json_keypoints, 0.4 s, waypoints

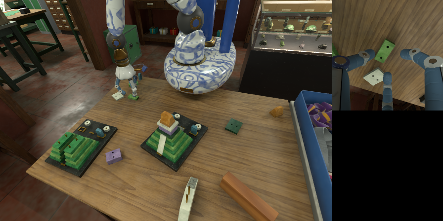R 257 -245 852, 0 1 -100, 100 -4 0, 53, tips 0 -35 147, 30 17 147, -30 17 146. Base. Camera 777 189 1318, -65 -31 -69, -37 93 -7
{"arm": {"points": [256.5, -245.5, 972.2, 220.2, -243.3, 852.2, 293.1, -246.3, 852.3], "thumb": [0.0, -34.5, 146.7], "index": [29.9, 17.3, 146.6], "middle": [-29.9, 17.0, 146.4]}, "base": [0.0, 0.0, 0.000]}

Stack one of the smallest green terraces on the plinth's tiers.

{"arm": {"points": [256.7, -247.6, 935.9, 219.7, -245.2, 816.0, 293.1, -248.5, 815.8], "thumb": [0.0, -33.0, 146.7], "index": [29.0, 16.9, 146.6], "middle": [-29.0, 16.5, 146.4]}, "base": [0.2, 0.1, 0.000]}
